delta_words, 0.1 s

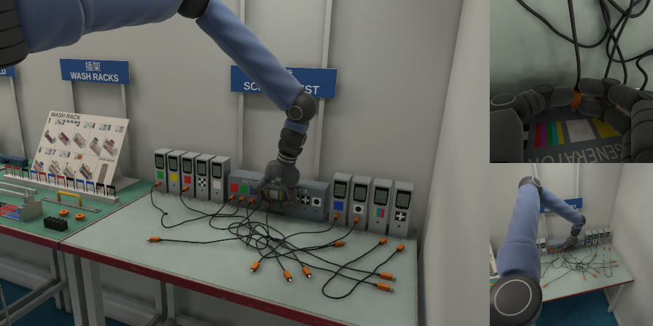R 97 508 1132, -19 97 17, -92 -24 31, 5, tips 0 -9 157, 15 18 158, -15 20 159. Base. Camera 543, 0 30 95, 100 -2 0

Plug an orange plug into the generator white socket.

R right 2 away 6 close 5t500515489i500490495m500485493 B500500500
